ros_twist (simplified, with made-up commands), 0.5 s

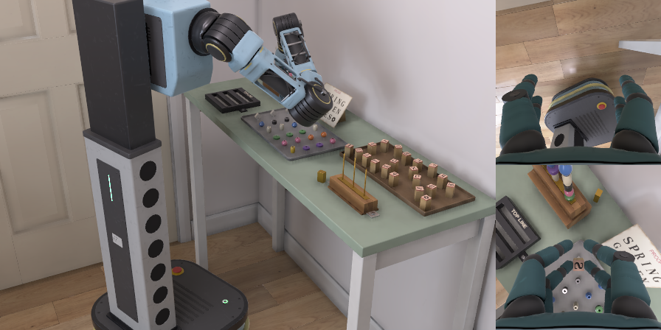R 470 -110 940, 40 24 -88, 54 -84 2, 14, tips 19 -15 131, 19 15 131, -19 16 132, -19 -15 132. L 145 378 464, 0 0 -100, 87 -49 0, 112, tips 19 66 131, 19 -66 131, -19 -66 131, -19 66 131. Base. Camera -977 -1303 1626, 64 61 -47, 69 -73 -1

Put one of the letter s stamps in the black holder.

right_twist: {linear: {x: -0.058, y: 0.240, z: -0.022}, angular: {x: 0.01, y: -0.01, z: 0.96}}
right_gripper: {position: 0.014}
right_thumb: {thumb_x: 0.000, thumb_y: 0.000, thumb_z: 0.000}
right_index: {index_x: 0.000, index_y: 0.000, index_z: 0.000}
right_middle: {middle_x: 0.000, middle_y: -0.003, middle_z: -0.002}
right_ring: {ring_x: 0.000, ring_y: 0.000, ring_z: -0.002}
left_twist: {linear: {x: 0.000, y: 0.001, z: -0.001}, angular: {x: -0.01, y: 0.00, z: 0.00}}
left_gripper: {position: 0.112}
left_thumb: {thumb_x: 0.000, thumb_y: 0.000, thumb_z: 0.000}
left_index: {index_x: 0.000, index_y: 0.000, index_z: 0.000}
left_middle: {middle_x: 0.000, middle_y: 0.000, middle_z: 0.000}
left_ring: {ring_x: 0.000, ring_y: 0.000, ring_z: 0.000}
cmd_vel: {linear: {x: 0.000, y: 0.000}, angular: {z: 0.000}}
